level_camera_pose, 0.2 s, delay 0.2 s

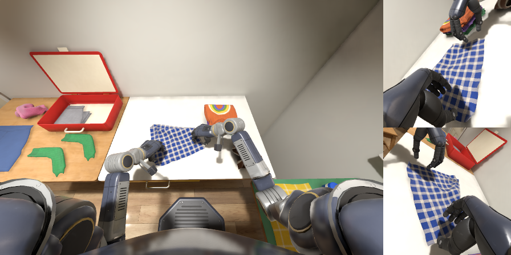R 44 614 345, -8 100 4, -91 -9 39, 42, tips 14 18 123, 22 76 127, 3 73 126, -12 74 121, -28 76 109. L -170 613 267, 4 100 9, -44 10 -89, 41, tips 14 -18 124, 22 -75 126, 3 -74 126, -12 -74 121, -28 -75 110. Base. Head 0 54. Camera 1430, 0 81 58, 100 0 0
R511654336492600504409491539042t500500500i500500500m500500500r500500500l500500500 L458653317504600509456510411041t500500500i500500500m500500500r500500500l500500500 B500500500 E500500

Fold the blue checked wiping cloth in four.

R510656336494600502407494537042t501500501i499499498m501503500r500501500l500501500 L459656316503600506458506409041t501500501i499500500m501499500r500499500l500498499 E501500
